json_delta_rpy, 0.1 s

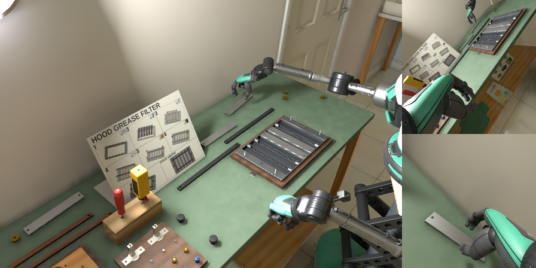R 735 -396 62, 4 -2 -100, 95 -32 5, 40, tips 15 20 125, 24 75 126, 6 74 126, -10 40 66, -22 40 59. L 472 405 155, 0 1 -100, -63 78 0, 8, tips 15 -35 124, 24 -58 125, 6 -59 125, -10 -40 66, -22 -39 59. Base. Camera 553 1086 991, 20 -76 -62, -97 -26 1

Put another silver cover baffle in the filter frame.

{"right": {"position": {"x": 0.2, "y": 0.4, "z": -5.3}, "grip": 0.41}}
